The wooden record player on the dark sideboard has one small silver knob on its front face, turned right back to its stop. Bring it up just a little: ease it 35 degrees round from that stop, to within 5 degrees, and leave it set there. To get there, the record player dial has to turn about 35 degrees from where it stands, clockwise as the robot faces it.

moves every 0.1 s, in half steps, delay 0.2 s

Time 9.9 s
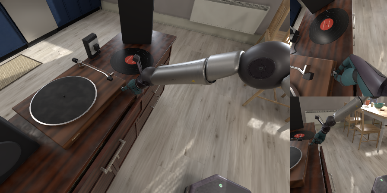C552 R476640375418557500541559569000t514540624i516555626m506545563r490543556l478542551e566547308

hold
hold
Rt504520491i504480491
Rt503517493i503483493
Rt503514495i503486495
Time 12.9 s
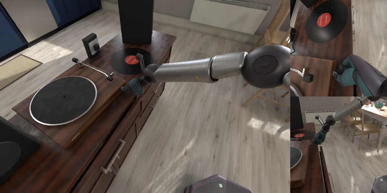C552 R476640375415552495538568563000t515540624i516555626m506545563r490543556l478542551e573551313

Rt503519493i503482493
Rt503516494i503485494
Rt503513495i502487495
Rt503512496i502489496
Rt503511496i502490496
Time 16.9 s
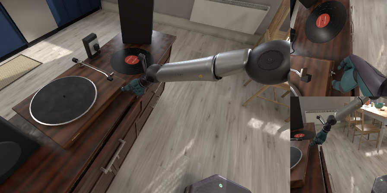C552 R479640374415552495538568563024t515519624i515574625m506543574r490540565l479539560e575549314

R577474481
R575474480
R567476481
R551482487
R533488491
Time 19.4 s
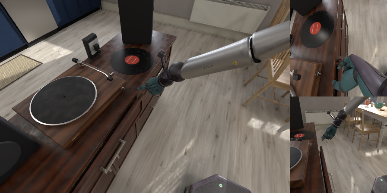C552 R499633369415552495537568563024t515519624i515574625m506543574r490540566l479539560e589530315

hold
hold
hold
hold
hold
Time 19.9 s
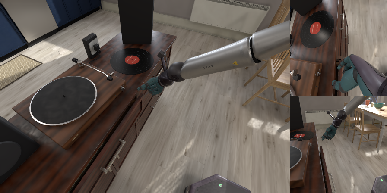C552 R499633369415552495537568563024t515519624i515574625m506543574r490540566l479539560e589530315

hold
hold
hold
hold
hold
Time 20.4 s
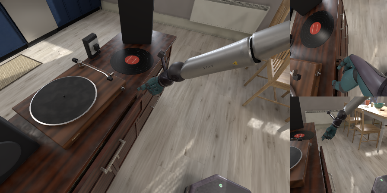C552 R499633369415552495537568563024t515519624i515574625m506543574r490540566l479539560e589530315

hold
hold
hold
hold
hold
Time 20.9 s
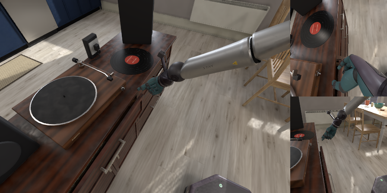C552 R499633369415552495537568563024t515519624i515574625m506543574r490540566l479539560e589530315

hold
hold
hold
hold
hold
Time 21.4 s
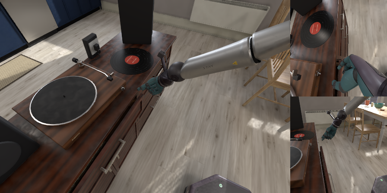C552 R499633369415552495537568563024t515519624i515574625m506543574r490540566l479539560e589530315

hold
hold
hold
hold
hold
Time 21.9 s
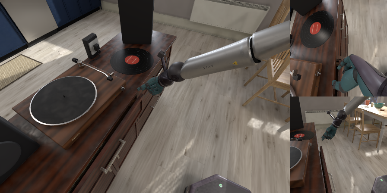C552 R499633369415552495537568563024t515519624i515574625m506543574r490540566l479539560e589530315

hold
hold
hold
hold
hold
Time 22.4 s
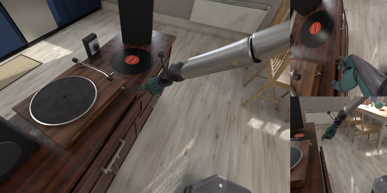C552 R499633369415552495537568563024t515519624i515574625m506543574r490540566l479539560e589530315

hold
hold
hold
hold
hold
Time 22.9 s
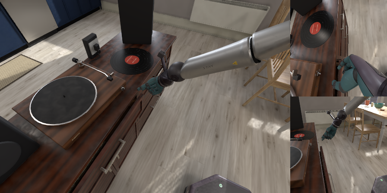C552 R499633369415552495537568563024t515519624i515574625m506543574r490540566l479539560e589530315

done
